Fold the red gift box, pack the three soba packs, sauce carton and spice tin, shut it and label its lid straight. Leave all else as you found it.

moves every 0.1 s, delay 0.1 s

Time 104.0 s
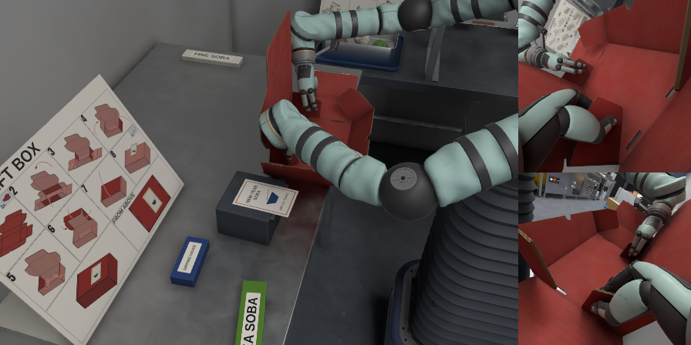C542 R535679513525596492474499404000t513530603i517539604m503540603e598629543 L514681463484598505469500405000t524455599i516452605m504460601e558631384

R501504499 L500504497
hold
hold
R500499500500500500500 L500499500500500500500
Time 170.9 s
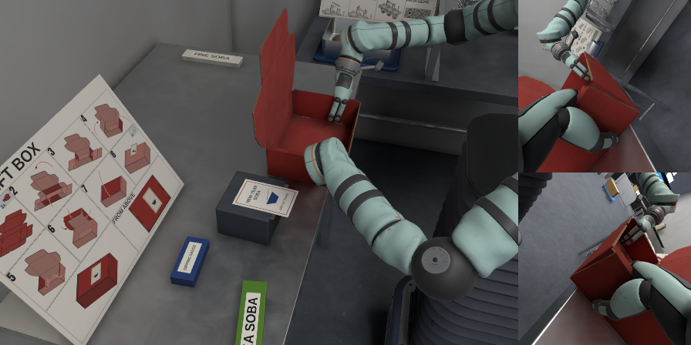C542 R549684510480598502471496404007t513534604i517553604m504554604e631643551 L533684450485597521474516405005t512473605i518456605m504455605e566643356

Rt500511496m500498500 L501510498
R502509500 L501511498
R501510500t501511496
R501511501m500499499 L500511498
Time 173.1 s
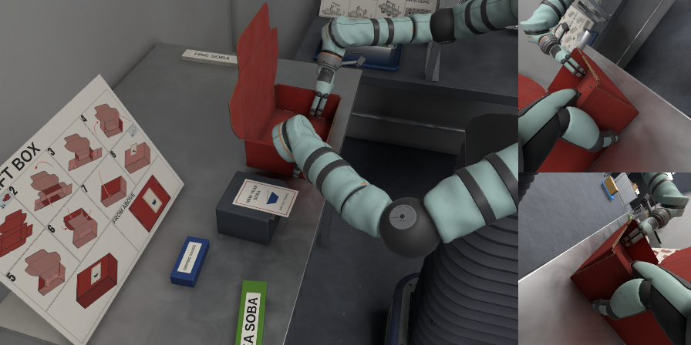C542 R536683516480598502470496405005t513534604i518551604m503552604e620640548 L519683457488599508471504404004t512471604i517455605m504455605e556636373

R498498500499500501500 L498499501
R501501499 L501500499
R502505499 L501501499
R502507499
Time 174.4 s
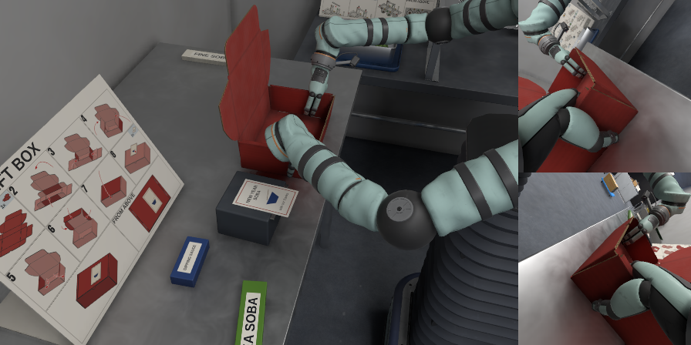C542 R534684517482598503469497405005t513534604i518551604m503552604e618639547 L517684458488599507472504404004t512471604i517456605m504455605e556636374

hold
R501498499500500500500i500492497
hold
hold
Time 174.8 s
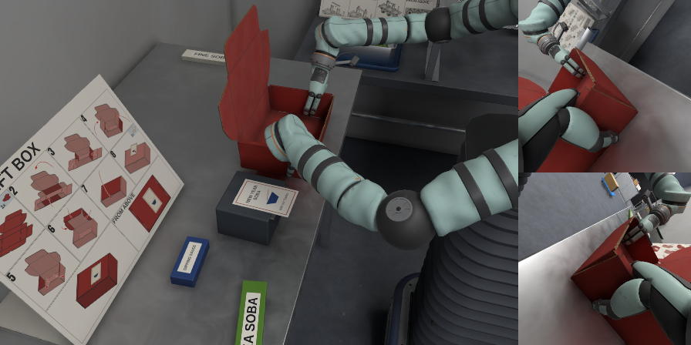C542 R534684517482598504469498405005t513535604i518551604m503552604e618639547 L517684458488599507472504404004t512471604i517456605m504455605e556636374

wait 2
Rt501510496i500496499m500498499 Lt500489496i500507497m500503498
Rt500501500i499500500m500499500 Lt500501500i500501500m500501500
Rt500499500i500501500m500501500 Li500499500m500499500
Rt500499500i500502500m500502500 Lt500501500i500498500m500498500
R501499500t500499500i500502500m500503500 Lt500501500i500498500m500497500
Rt500498499i500503500m500503500 Lt500502500i500497500m500497500
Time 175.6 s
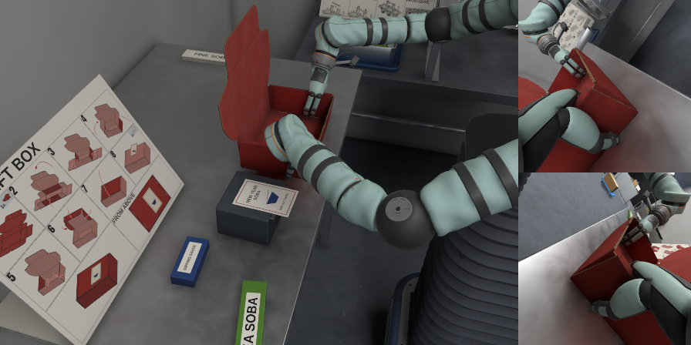C542 R534684517481598503469497405009t513531605i518553604m503554604e619639547 L517684458488599507472504404008t511474605i517453605m503453605e556636374

Rt500488499i500508500m500507500 Lt501508500i500489500m500491500
Ri500507501m500505501 Li500486499m500490500
Rt500491500i500504501m500502501 Lt501504500i500486499
Ri500500501 Li500494500
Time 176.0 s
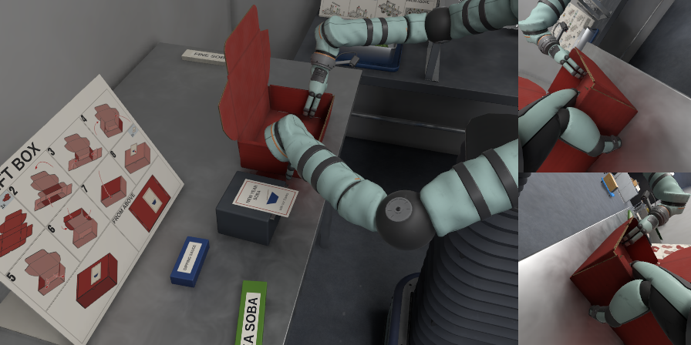C542 R534684517481598503469497405026t513522604i518560605m503560605e619639547 L517685458488599507472504404025t512481605i517442605m503444605e556636374

Ri500498500 Li500500501
Li500503501
hold
hold
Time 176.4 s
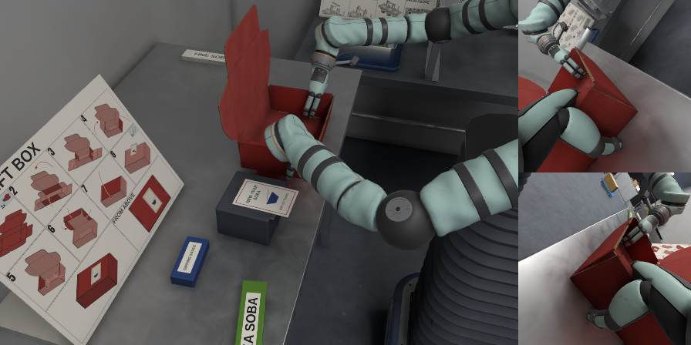C542 R534684517481598503469497405027t513520604i518559605m503559605e619639547 L517685458488599507472504404027t512481605i517440606m503441605e556636374

R501489499496498499500t500494500i500506500m500506500 L501486499500500498500t500505500i500495500m500494500
R501477498494498495500t500489500i500511500m500511500 L500473499499500496500t500511500i501488499m500489500
R502466498496501495500t500484500i500516500m500516500 L500466499499498497500t500515500i500484500m500484500
R502461499497504496500t500482500i500517500m500517500 L501465499500496498500t500517500i500483500m500483500
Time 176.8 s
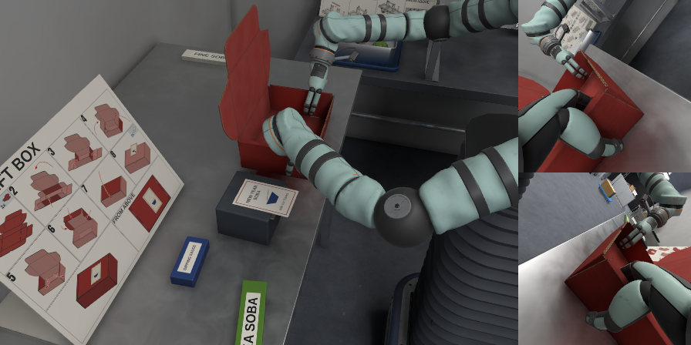C542 R534678517486599498470494405042t513512604i518567605m503567606e617635549 L517677458491599507472504404042t512487605i518433605m503434605e553631373

R501467503495508495500t500482499i500518499m500518499 L501467498502493497500t500518499i500484500m500482500
R501477508492512493500t500485499i500513499m500514500 L501469498503491497500t501515498m500485500
R500486510491513492500i500508499 L501477497505489497500i500493498
R500493511491512492500 L500485497506488496500
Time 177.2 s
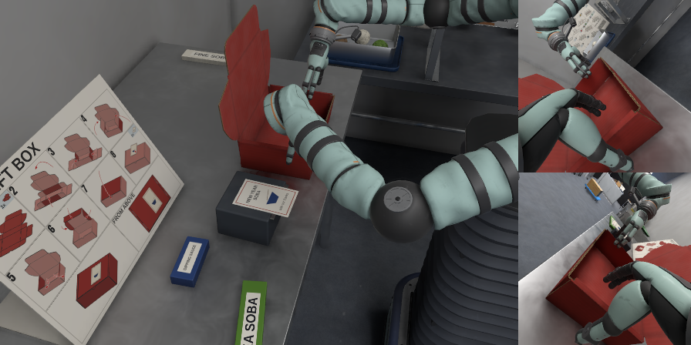C542 R534666519494599491456489411081t512491604i518588605m503588606e617630553 L517664457494599509484508402081t513507604i518414605m503413606e552627368

R500497511491512491500 L500490496506487495500
R500498511491512491500 L501492496506487496500t500501500
R500497511491512491500 L501493496507487496500
R500497511490512491500 L501493497507487495500
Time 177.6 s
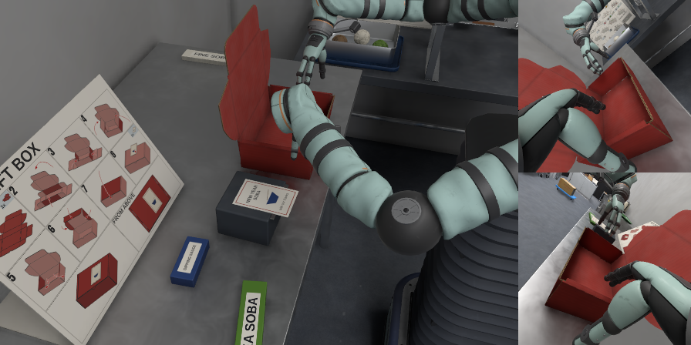C542 R534665523504597477439484422081t512489603i518588605m503589606e617629554 L517660456497599517504517402081t513510603i518414605m503410605e554628362

R500498511490512491500 L501493497507487495500
R500498511491512491500 L501493497506487496500
R500498511491512491500 L502494496506487496500
R500498510491512491500 L502495496507487496500
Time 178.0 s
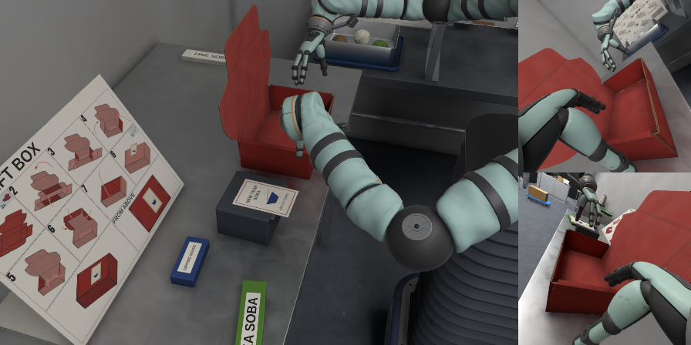C542 R534664528512591461424484438081t512489603i518588605m503589606e617628554 L517657455500596526525526407081t513510603i518414605m503410605e557629357

R500498510491512491500 L502496497507487496500
R499499509491512491500 L502496498506487495500
R497500507491512491500 L502497498506487495500
R495501506491512491500 L503498498506488496500
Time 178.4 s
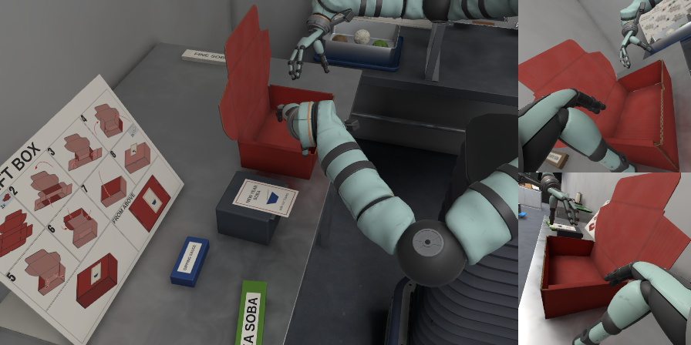C542 R533664532516583446411488455081t512489603i518588605m503589606e617628554 L518656454500593536545532417081t513510603i518414605m503410605e560633353

R493502504491511491500 L504499499506488496500
R491502502491511491500 L504500499506487495500
R490503501491512490500 L505502500506487495500
R489504500491512490500 L505503501506487495500
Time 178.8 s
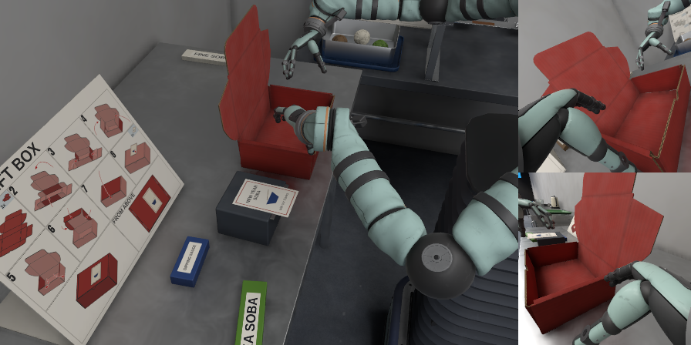C542 R529665534517571432404496473081t512489603i518588605m503589606e613628551 L519656454499590544563535430081t513510603i518414605m503410605e565639353

R489504500491512491500 L506503501506487495500
R490504500491512491500 L506503501506487496500
R490503500491511491500 L506504501506487496500
R490503500491511491500 L506504501506487495500
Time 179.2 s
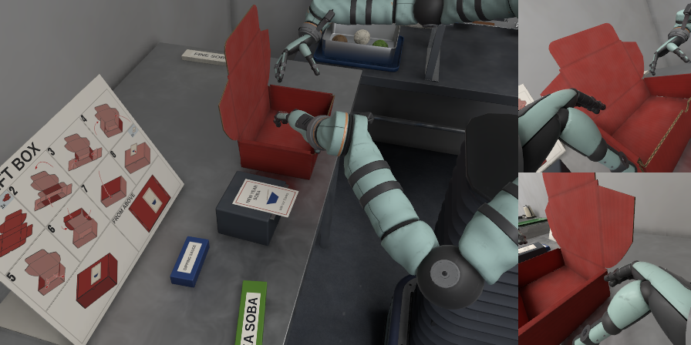C542 R524667534513558420401508490081t512489603i518588605m503589606e609628547 L521658455496586552577535447081t513510603i518415605m503410605e572649355

R489504499491512491500 L506504501506487495500
R490504500491512491500 L506504501506487495500
R490504500491512490500 L506504501506487496500
R491503499492511491500 L505504502505488496500
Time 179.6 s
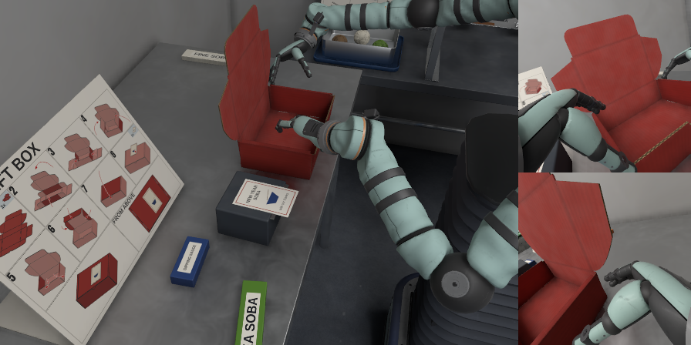C542 R519669534506544411403522505081t512489603i518588605m503589606e603628542 L523660456492581558589532467081t513510603i518415605m503410605e581658361

R495501499495507495500 L504501501503492497500
hold
hold
R502498499501500500500
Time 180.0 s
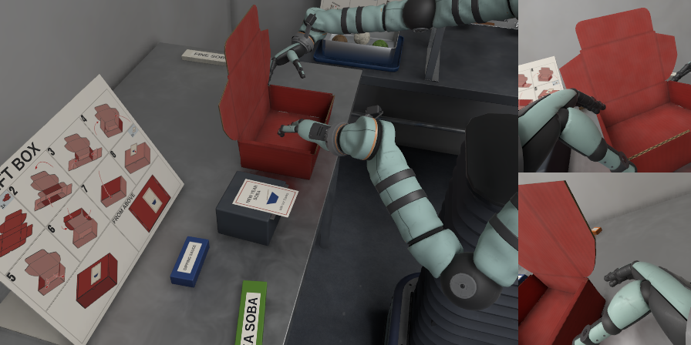C542 R516670534501538408405529511081t512489603i518588605m503589606e602627541 L524661457489579560593530477081t513510603i518415605m503410605e584661364

hold
hold
hold
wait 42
R500497490501500499500 L499504501
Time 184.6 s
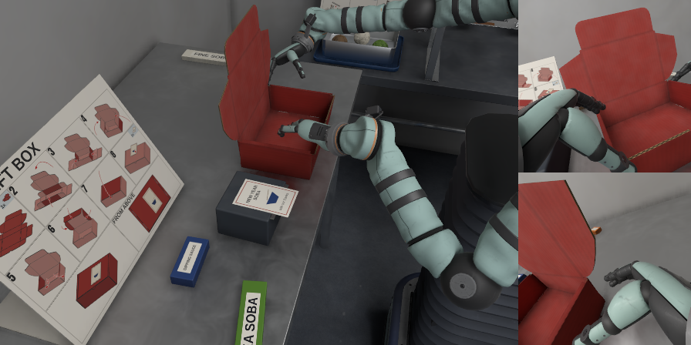C542 R516670534501539408405529511081t512489603i518588605m503589606e602627541 L524661457489579560592530477081t513510603i518415605m503410605e584661364

R497496481 L498509502
R496495478501501499500 L498510503
R496496479501501499500 L498509502
R497497481501501499500 L498507501
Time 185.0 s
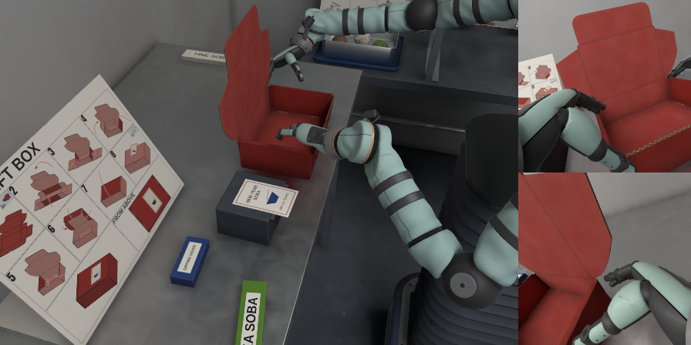C542 R514669527501540408406531513081t512489603i518588605m503589606e605630543 L523665458489579560592530477081t513510603i518415605m503410605e585662365

R499499483 L498506500
R502500489 L498504501
R504500495500500500500 L497502501
R505501498 L497501501
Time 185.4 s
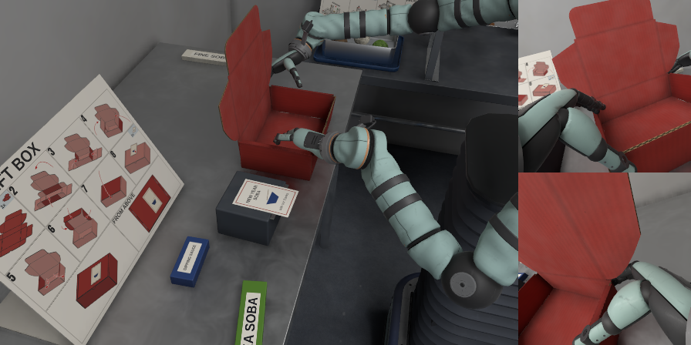C542 R514670521501541409406532513081t512489603i518588605m503589606e607632543 L521668458489579560592530477081t513510603i518415605m503410605e584662365

R505501498 L497501500
R504502499 L498502500
R503502499 L499502500
R502502498 L500503500
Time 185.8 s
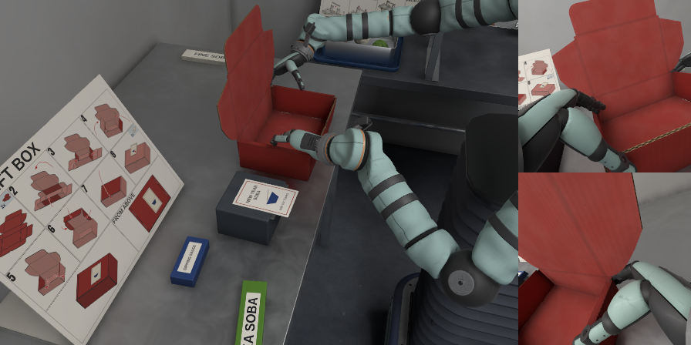C542 R515671521501541409406532514081t513489603i518588605m503589606e608633544 L520669459489579560592530477081t513511603i518415605m504410605e584662366

R502502498 L500503500
Lm499501500
R501500499 L500500499500500500500t499499500
Rt496502500
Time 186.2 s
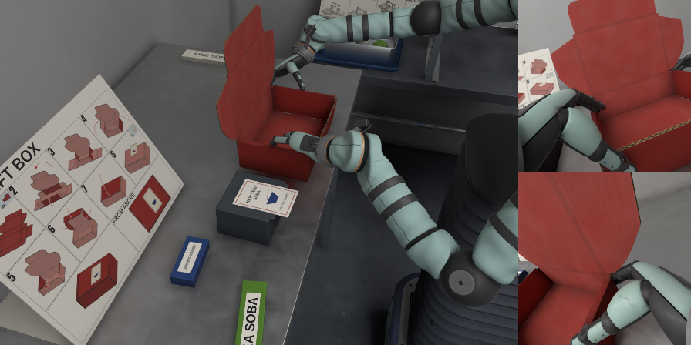C542 R515672521501541409406532513081t516488603i518588605m503589606e608633543 L520670459489579560592531477081t513511603i518415605m504410605e584662366

Ri500502499
Lm498502500
Rt495503500
Rt494503500
Lm497502501
Rt494503500
Rt493504500
Rt493505500
Rt493506501
Rt493507501i500502499
Rt493508501 Lm497502500
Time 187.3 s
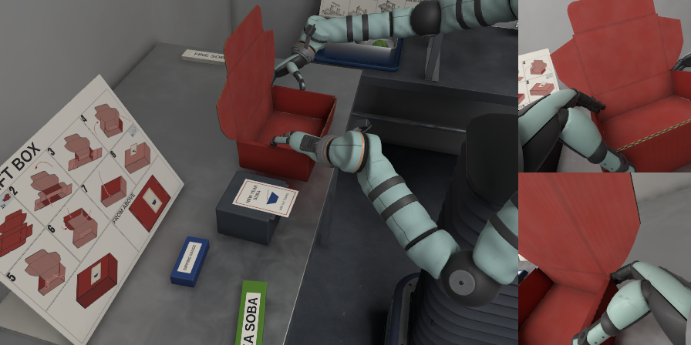C542 R515672521501541409406532513081t515490603i518589604m503589606e608633543 L520670459489579560592531476081t512510603i518414605m504410605e584662366

Rt493509502
Rt492508501
Lt501500500
Rt491507501
hold
Rt491506500 Lm497503501
Rt491506500i500503499
Rt491506500
Rt491505500
Ri500499500
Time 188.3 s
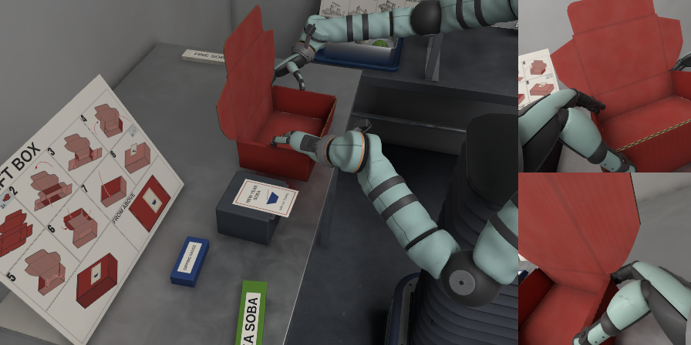C542 R516672521501540409406532513081t514491603i518591603m503589606e608633543 L520670459489579560592531476081t513510603i518414605m503410605e584662366

Rt490505500
Lm498503500
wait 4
Rt490506499
hold
Rt489506500
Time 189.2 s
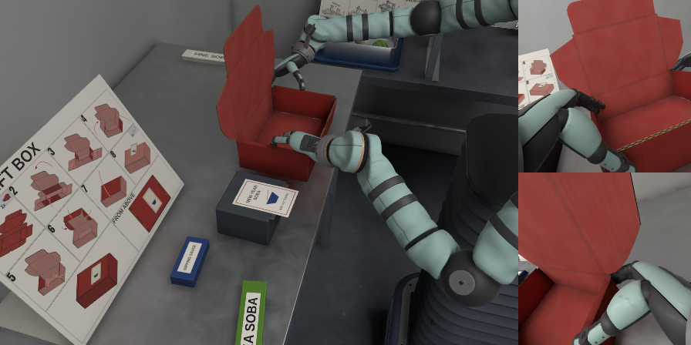C542 R516672520501540409406533513081t513490602i518589604m503589606e608633543 L520670459489579560592531476081t513510603i518413605m503410605e584662366

hold
hold
Rt491506500
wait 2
Rt492505500
hold
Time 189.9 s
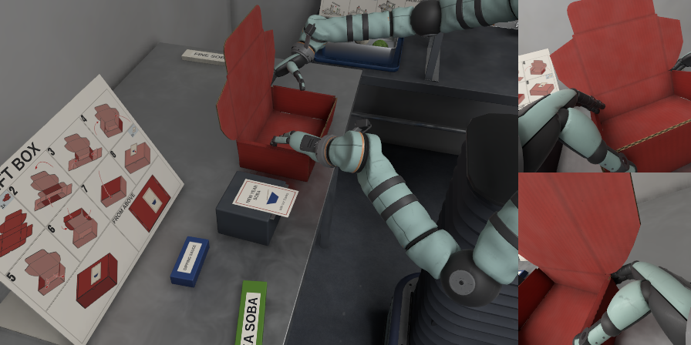C542 R516672521501541409406532513081t514490602i518589604m503589606e608633543 L520670459489579560592531476081t513510603i518413605m503410605e584662366

hold
Rt492505500
hold
Lm498502501
hold
Rt492505500
hold
Rt493505500
hold
hold
hold
Rt493504500
Lm498503500
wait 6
R499498499 L500496498
R498495498 L500493497m498502500
R498495497 L499494495
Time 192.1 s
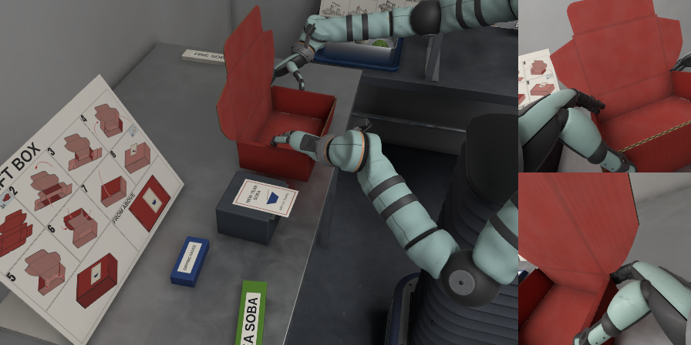C542 R515671520501541409406532513081t511492603i518589604m503590606e607632543 L520669459489579560592531477081t513510603i518412605m502412605e584662365

R499496496 L499495495
Rt498502500
Rt500501500 L501498498m500499500
R502501499t501501500 L501501499m501498500
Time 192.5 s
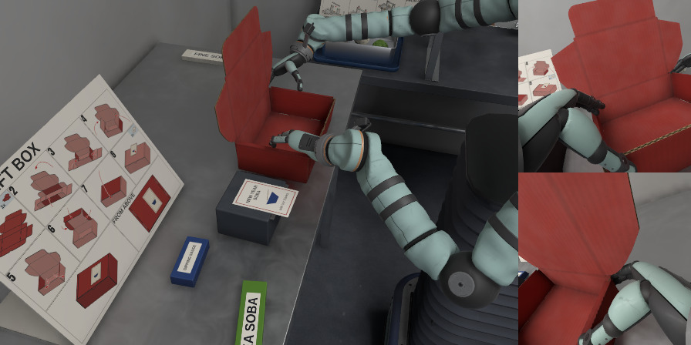C542 R514670520501541409406532513081t509494602i518589604m503590606e607632543 L519668457489579560592530477081t513510603i518412605m502412605e584661364

R501504499t502500500 L501503499m502498500
R501506498t502500500 L501505499
R501506498t500501500 L500505499
hold
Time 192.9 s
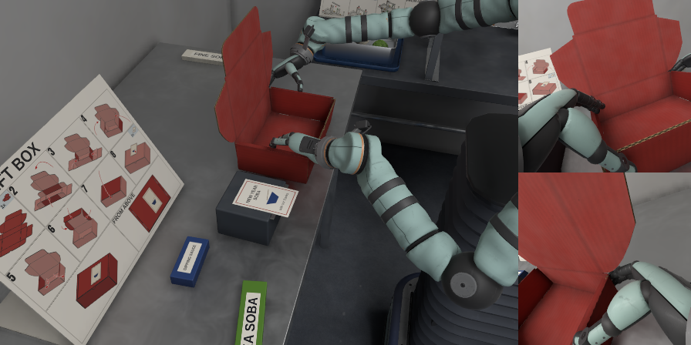C542 R515673520501541409406532513081t516492602i518589604m503590606e607633542 L519670457489579560592531477081t513510603i518412605m504410605e584662364

hold
Rt494503500
Rt493503500
Rt492503500 Lm499500500
Rt491503500
hold
L500500500
Rt491503500
Lm498501500
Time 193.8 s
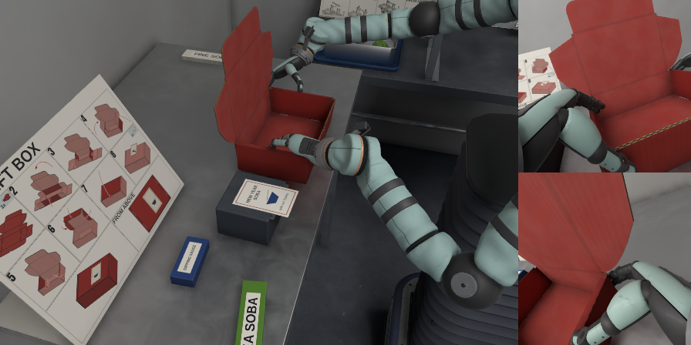C542 R514673520501540409406532513081t516492603i518589604m503590606e606633542 L519671458489579560592531477081t513510603i518412605m504410605e584662364

hold
hold
Rt490503500
hold
hold
hold
hold
hold
Lm499501501
hold
Rt490503500
Lm498501500
hold
Rt489504500
hold
hold
hold
hold
hold
Lm499501500
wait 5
R501498497 L501496499
R500495496 L501493499
R499492497 L501491499
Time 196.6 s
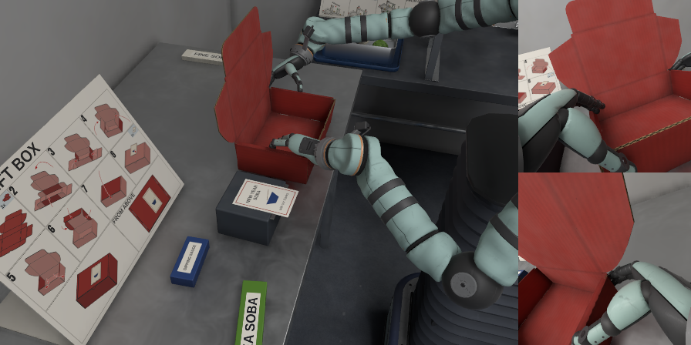C542 R514672519501541409406533513081t513492603i518589604m503590606e607633543 L520670457489579560592531477081t513510603i518412605m503411605e584662364

R499491498 L502491498
R500493498 Lm501499500
Rt500501500 L501497499
Rt505498501
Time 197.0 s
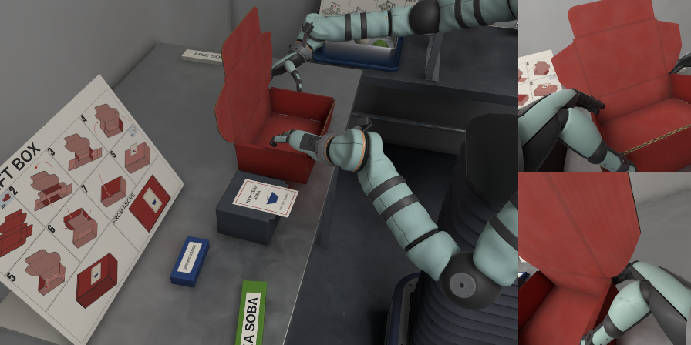C542 R514669519501541409406532513081t505494602i518589604m503590606e607632543 L520668457489579560592530477081t513510603i518412605m503411605e584661364

Rt507497501
Rt506496501
Rt503497500
L501498500
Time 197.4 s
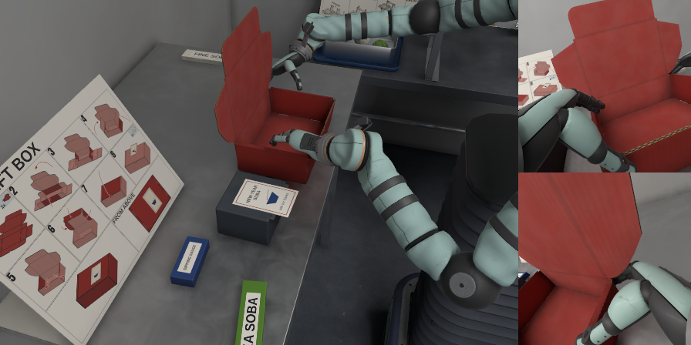C542 R514669519501541409406532513081t512490603i518589604m503590606e607632543 L520668457489579560592530477081t513510603i518412605m503410605e584661364

R502499500
hold
hold
hold
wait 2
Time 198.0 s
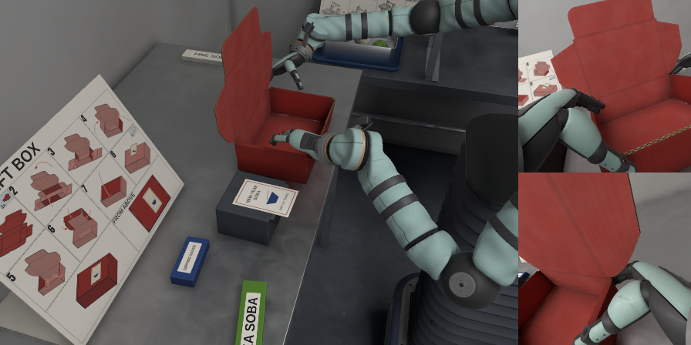C542 R514670519501541409406532513081t512490603i518589604m503590606e607632543 L520668457489579560592530477081t513510603i518412605m503410605e584661364

R500498496 L500498495
R498497494 L499498492
R499498495 L499499494
hold
R501501499 L501501499
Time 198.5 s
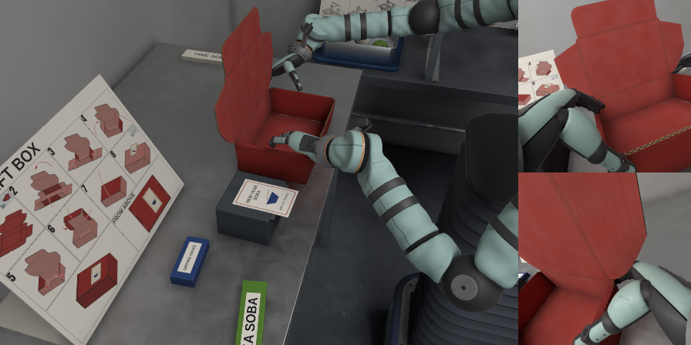C542 R513670517501541409406532513081t512490603i518589604m503590606e607632543 L519668455489579560592530477081t513510603i518412605m503410605e584661362

R501503500 L501503500
R502503500 L501504500
R502503500 L501504499
R502503500 L501504499
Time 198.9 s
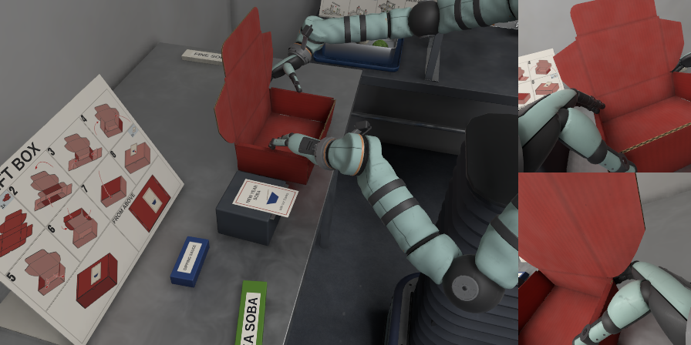C542 R513671518501541409406532513081t514489603i518589604m503590606e606633542 L519669455489579561592531477081t513510603i518412605m504409605e585661362

R502503500 L500504500m499502500
R501502500 L500503500
Rt495501500 L500503500m497504501
Rt494501500
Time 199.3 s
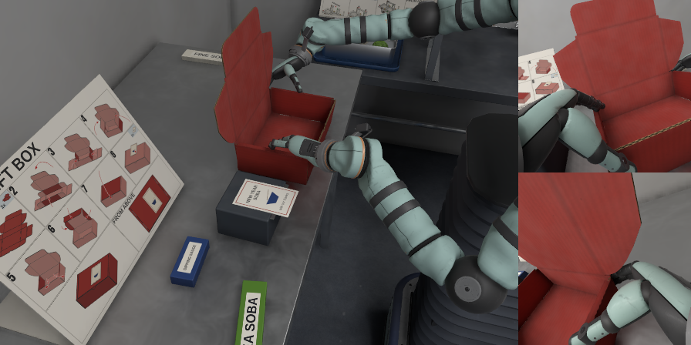C542 R513672518501541409406532513081t517488603i518589604m503590606e606633541 L519670455488579561592532477081t513510603i518412605m506407604e585662362

Rt493502500 Lm496505502
Rt492502500 Lm496506502
Rt492503500
Rt492506501i500497501m500499499 Lt499497501i500501500m496507501
Rt496512502i500490502m500493500 Lt499490502i500505501m498510501
